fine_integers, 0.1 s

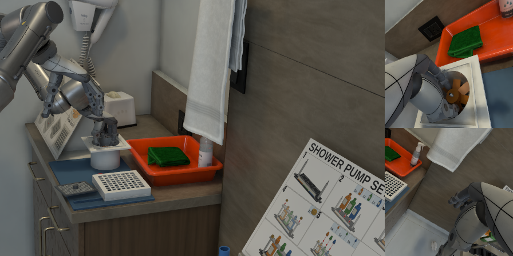R 553 -294 362, 0 0 -100, 100 0 0, 104, tips 9 -10 133, 25 112 135, 7 113 135, -11 113 131. L 754 195 74, -1 0 -100, -89 -45 0, 20, tips 14 -25 134, 17 -76 135, 7 -47 78, -11 -44 70. Base. Camera 293 -1726 818, 35 88 -32, 93 -35 6
55291,-29381,36162,-22190,-22195,7,10370,876,-995,13308,2490,11224,13492,653,11268,13535,-1138,11307,13135,75427,19535,7374,26738,-16491,-126,2036,1438,-2507,13410,1659,-7603,13501,661,-4725,7750,-1064,-4377,7048,0,0,0

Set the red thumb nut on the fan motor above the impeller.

55295,-29379,36162,-22193,-22199,16,10370,877,-993,13308,2491,11221,13493,655,11266,13535,-1140,11305,13136,75477,19585,7881,26703,-16550,-136,2041,1445,-2511,13414,1639,-7570,13492,649,-4728,7889,-1066,-4377,7062,-3,4,-1
